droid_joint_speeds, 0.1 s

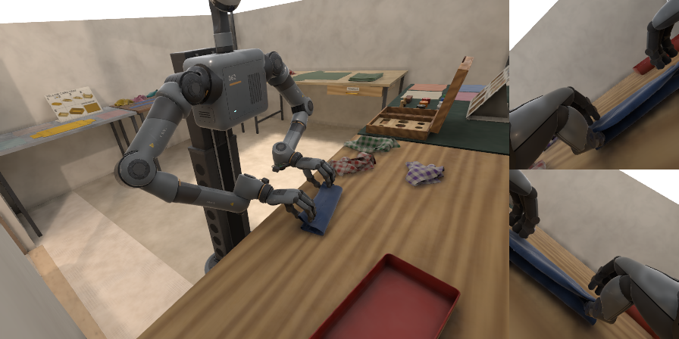R joints 7 62 -70 112 -68 -50 121, 436 -131 843, 59 14 -80, 78 17 61, 22, tips 17 27 123, 25 66 125, 6 66 125, -14 66 121. L joints 12 44 -82 111 -60 -77 109, 408 63 842, 60 0 -80, -80 -2 -60, 23, tips 17 -27 123, 25 -66 125, 6 -66 124, -14 -66 121. Torso joints 706. Base. Camera 749 -716 1379, -58 66 -47, 78 61 -11

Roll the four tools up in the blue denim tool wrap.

[-0.07, 0.04, -0.03, 0.15, 0.13, -0.04, -0.21, 0.76, 0.000, 0.000, 0.000, 0.000, 0.000, 0.000, 0.000, 0.000, 0.000, 0.000, 0.000, 0.000, -0.03, 0.09, -0.02, 0.12, 0.05, 0.10, 0.01, 0.76, 0.000, 0.000, 0.000, 0.000, 0.000, 0.000, 0.000, 0.000, 0.000, 0.000, 0.000, 0.000, 0.000, 0.000, 0.000, 0.00]
